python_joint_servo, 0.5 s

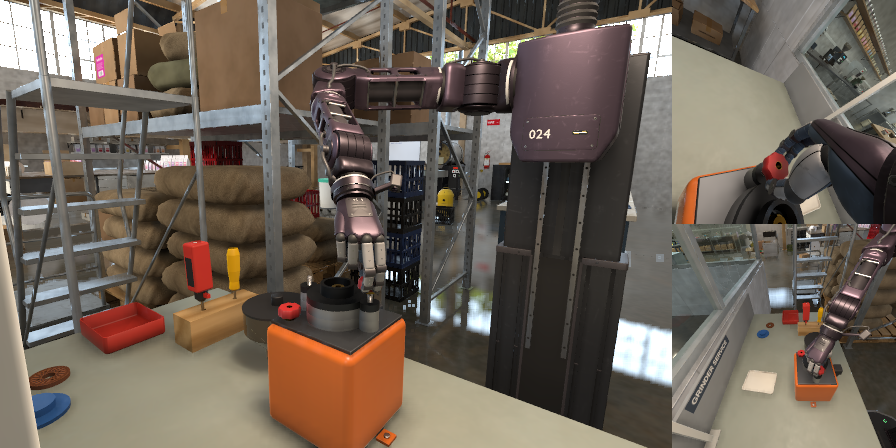R joints 94 55 -124 105 74 -23 13, 488 -170 238, 0 0 -100, 71 71 0, 26, tips 13 19 104, 20 58 106, 5 56 105, -9 36 47, -18 35 43. Torso joints 783. Base. Camera 900 92 409, -78 -60 -18, -61 79 0
arm.servo_j([1.642, 0.967, -2.169, 1.841, 1.294, -0.400, 0.233])
arm.gripper.move(0.026)
arm.move_thumb(0.013, 0.019, 0.104)
arm.move_index(0.020, 0.058, 0.106)
arm.move_middle(0.005, 0.056, 0.105)
arm.move_ring(-0.009, 0.036, 0.047)
arm.move_little(-0.018, 0.035, 0.043)
torso.move(0.783)
base.move(0.000, 0.000, 0.000)

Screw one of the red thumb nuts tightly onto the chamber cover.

arm.servo_j([1.635, 0.972, -2.166, 1.849, 1.274, -0.401, 0.248])
arm.gripper.move(0.010)
arm.move_thumb(0.014, 0.031, 0.101)
arm.move_index(0.019, 0.050, 0.104)
arm.move_middle(0.005, 0.052, 0.103)
arm.move_ring(-0.008, 0.036, 0.047)
